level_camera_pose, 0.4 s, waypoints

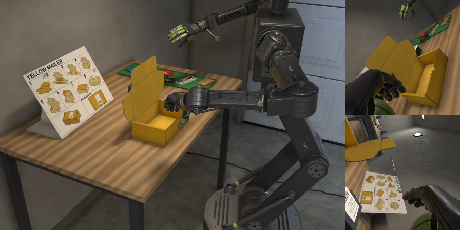R 28 599 1861, -76 65 -3, -37 -48 -80, 96, tips 15 -11 123, 21 105 124, 4 106 125, -12 106 122, -28 102 104. L 28 647 1170, -24 93 28, 23 34 -91, 60, tips 15 -9 125, 21 -84 125, 4 -84 125, -13 -85 122, -27 -87 109. Base. Camera 1655, 1 48 88, 100 -1 0
R507650715424565497463452420096t500500500i500500500m500500500r500500500l500500500 L507662542476593528523534409060t500500500i500500500m500500500r500500500l500500500 B500500500

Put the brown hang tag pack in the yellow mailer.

R507659740436571529432465435096r500499500l500502500 Li500499501
